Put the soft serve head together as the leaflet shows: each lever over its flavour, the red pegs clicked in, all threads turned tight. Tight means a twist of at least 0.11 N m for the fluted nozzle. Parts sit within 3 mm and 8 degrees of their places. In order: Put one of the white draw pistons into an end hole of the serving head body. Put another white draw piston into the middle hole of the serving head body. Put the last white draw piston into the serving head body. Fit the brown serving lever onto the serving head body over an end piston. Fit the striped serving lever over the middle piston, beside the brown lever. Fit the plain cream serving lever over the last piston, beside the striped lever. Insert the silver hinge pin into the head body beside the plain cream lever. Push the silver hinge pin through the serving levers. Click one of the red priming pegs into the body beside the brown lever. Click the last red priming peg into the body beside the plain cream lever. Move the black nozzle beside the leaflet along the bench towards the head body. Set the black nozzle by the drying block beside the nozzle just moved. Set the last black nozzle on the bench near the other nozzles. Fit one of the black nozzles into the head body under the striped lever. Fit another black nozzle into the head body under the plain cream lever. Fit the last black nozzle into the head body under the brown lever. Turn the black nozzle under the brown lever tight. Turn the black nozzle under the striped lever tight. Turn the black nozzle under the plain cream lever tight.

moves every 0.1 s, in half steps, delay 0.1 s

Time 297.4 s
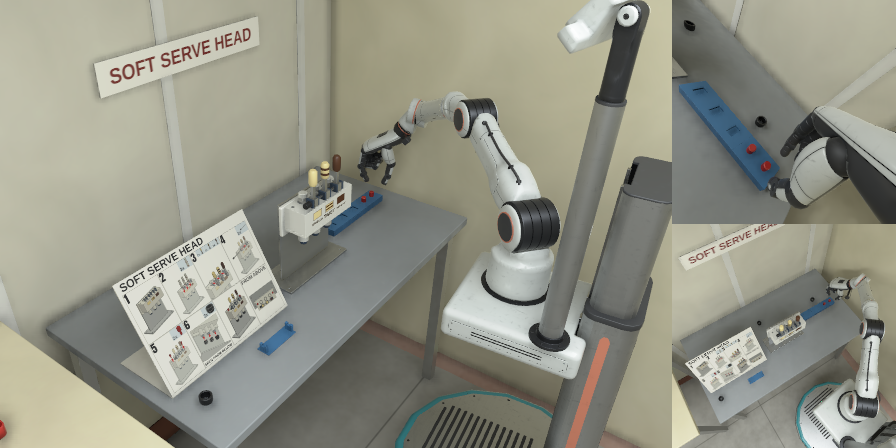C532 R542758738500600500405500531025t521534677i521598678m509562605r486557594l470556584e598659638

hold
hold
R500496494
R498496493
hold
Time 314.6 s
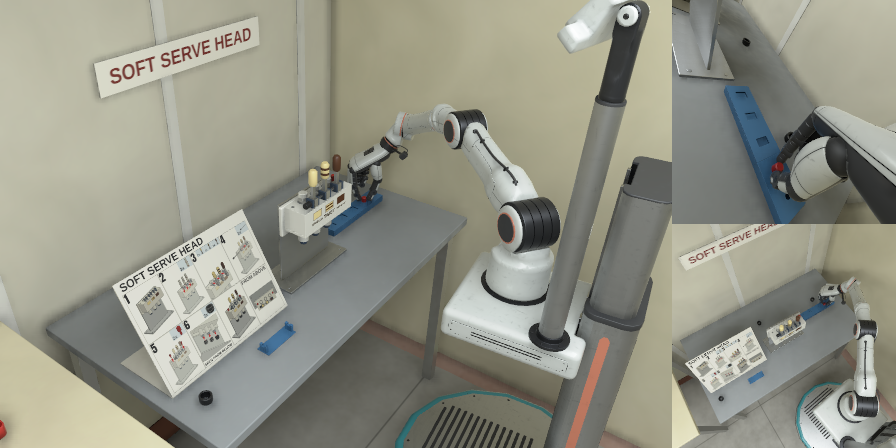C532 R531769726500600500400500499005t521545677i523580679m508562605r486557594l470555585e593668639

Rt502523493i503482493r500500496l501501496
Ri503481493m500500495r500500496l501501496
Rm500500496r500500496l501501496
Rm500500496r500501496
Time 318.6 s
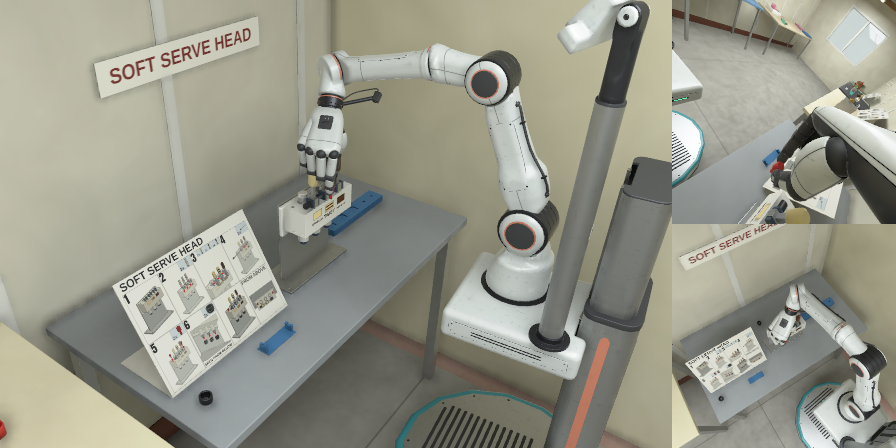C532 R500690596500600500481500402003t521548676i523581678m509564589r485560580l469560572e589610577

R426500421499474501500
R422498425497476503500
R422500431497476503500
R430500441497480503500
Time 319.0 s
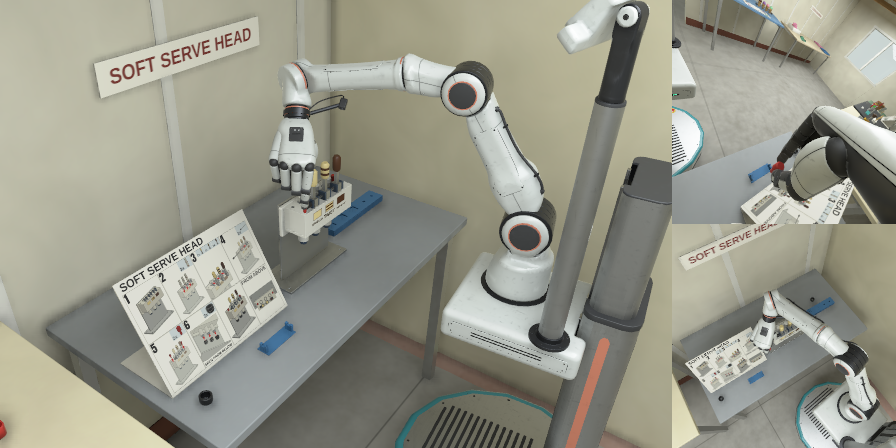C532 R483690580500600499500499400003t521548676i523581678m509564589r485560580l469560572e576616576

R445500454499484501500
R464498471499490501500
hold
R500498500
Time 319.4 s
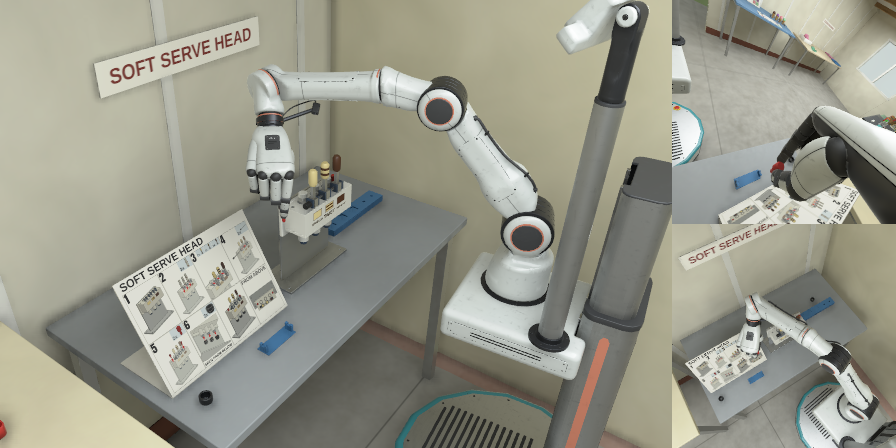C532 R473690571500600499511499401003t521548676i523581678m509564589r485560580l469560572e563624575

hold
hold
R503498500499500501500
B500499500
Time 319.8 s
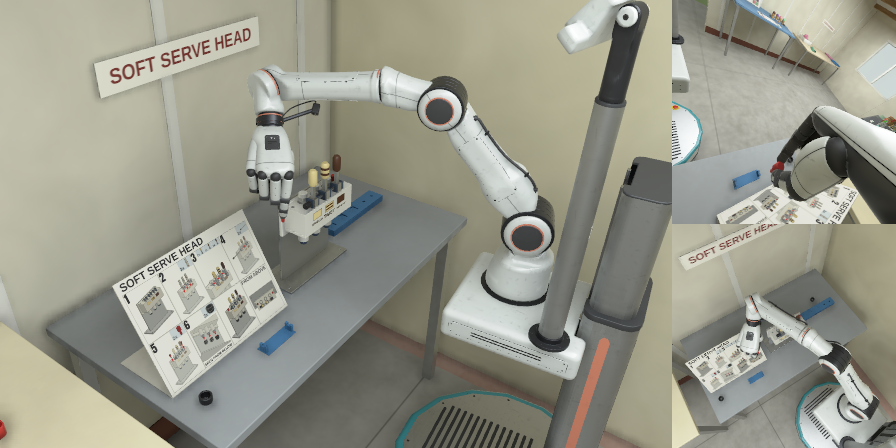C532 R473690571500600498511498401003t521548676i523581678m509564589r485560580l469560572e563624575

B504493500
B510480500
B516466500
B521456500
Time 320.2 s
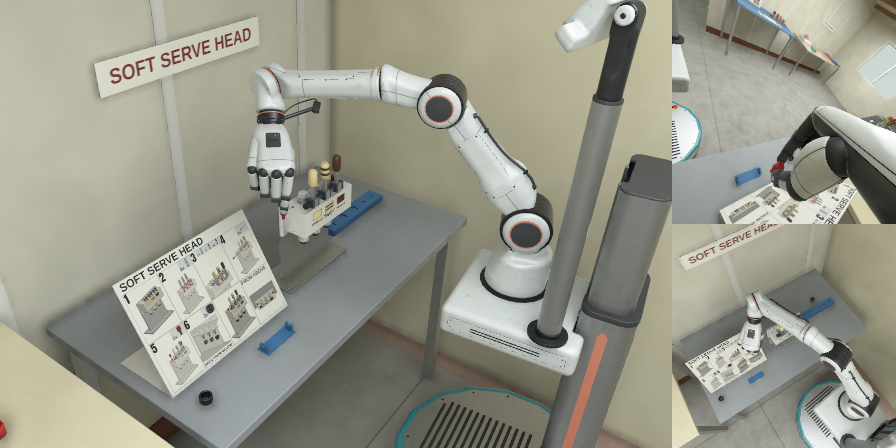C532 R473690576499600499511499401003t521548676i523581678m509564589r485560580l469560572e564624579

B525450500
B525449500
B523453500
B520460500
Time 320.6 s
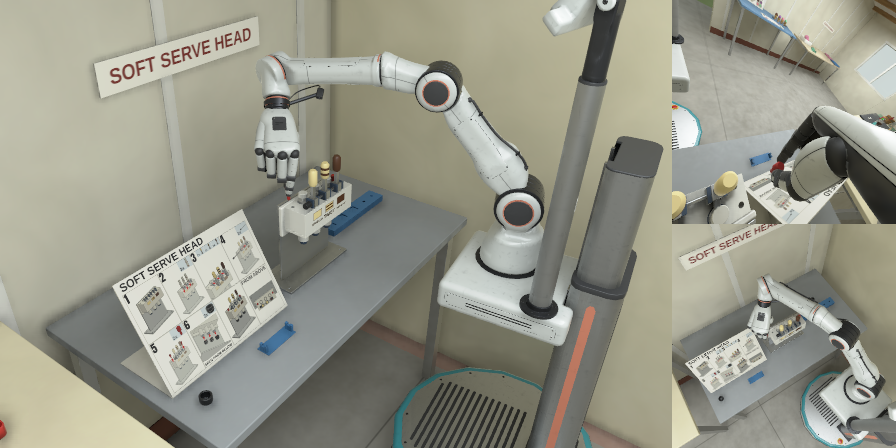C532 R475690601499600498511498401003t521548676i523581678m509564589r485560580l469560572e565624601

B515471500
B508485500
hold
hold
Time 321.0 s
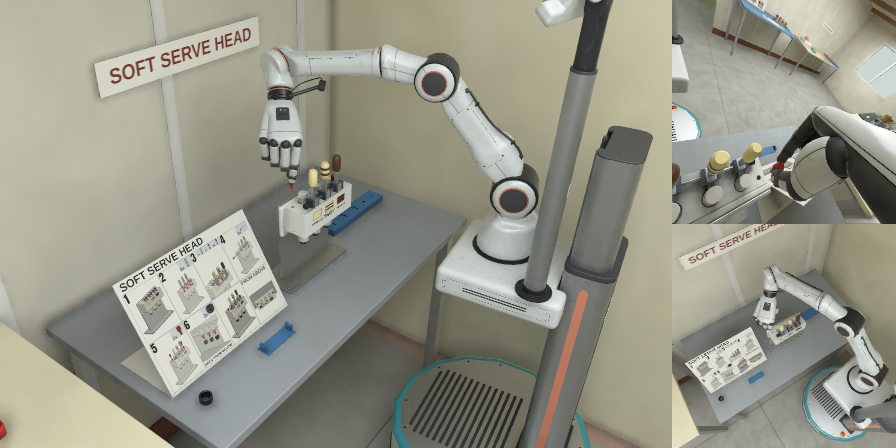C532 R476690613499600497511498401003t521548676i523581678m509564589r485560580l469560572e566624616

hold
hold
hold
hold
